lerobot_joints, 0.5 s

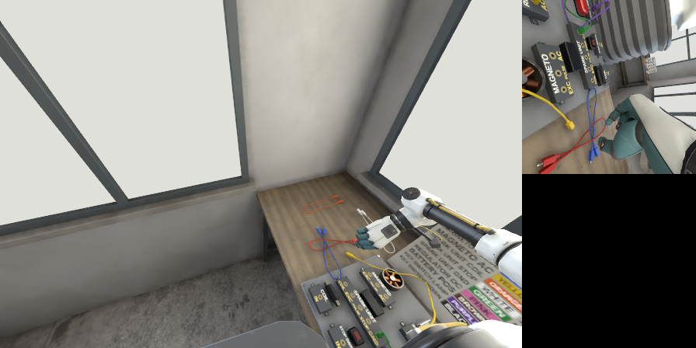R joints -14 77 83 126 -77 -146, 330 -489 120, 47 22 -86, -43 90 0, 12, tips 15 28 124, 15 67 126, 7 44 74, -10 40 66, -21 39 59. Torso joints 443. Base. Camera 84 -42 739, 75 -19 -63, -25 -97 -1
{"j1.pos": -14.1, "j2.pos": 76.7, "j3.pos": 83.4, "j4.pos": 125.9, "j5.pos": -77.4, "j6.pos": -145.6, "grip.pos": 13, "thumb_x.pos": 15.1, "thumb_y.pos": 27.8, "thumb_z.pos": 124.1, "index_x.pos": 15.3, "index_y.pos": 66.7, "index_z.pos": 125.7, "middle_x.pos": 6.6, "middle_y.pos": 43.7, "middle_z.pos": 74.4, "ring_x.pos": -9.8, "ring_y.pos": 40.1, "ring_z.pos": 65.9, "little_x.pos": -21.4, "little_y.pos": 39.4, "little_z.pos": 59.5, "t1.pos": 443.3, "forward.pos": 0.0, "left.pos": 0.0, "turn_left.pos": 0.0}

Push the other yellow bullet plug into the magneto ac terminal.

{"j1.pos": -14.7, "j2.pos": 76.5, "j3.pos": 81.5, "j4.pos": 126.2, "j5.pos": -81.3, "j6.pos": -150.9, "grip.pos": 13, "thumb_x.pos": 15.3, "thumb_y.pos": 28.2, "thumb_z.pos": 124.1, "index_x.pos": 14.6, "index_y.pos": 66.7, "index_z.pos": 125.6, "middle_x.pos": 6.5, "middle_y.pos": 43.8, "middle_z.pos": 74.6, "ring_x.pos": -9.8, "ring_y.pos": 40.1, "ring_z.pos": 65.9, "little_x.pos": -20.8, "little_y.pos": 39.5, "little_z.pos": 58.8, "t1.pos": 443.3, "forward.pos": -0.1, "left.pos": -0.2, "turn_left.pos": 0.0}
